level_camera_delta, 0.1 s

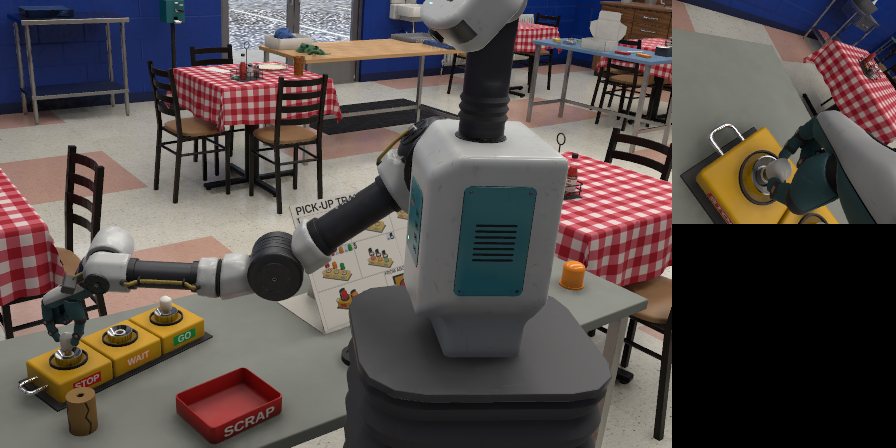R -488 752 1255, 0 100 0, -95 0 31, 12, tips 15 28 124, 15 66 125, 6 45 69, -10 41 62, -21 41 56. Base. Camera 854, 2 37 93, 100 -4 0

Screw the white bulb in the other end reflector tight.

R500500500500500500504t495497500i505503500m500500500r500500500l500500500 B500500500
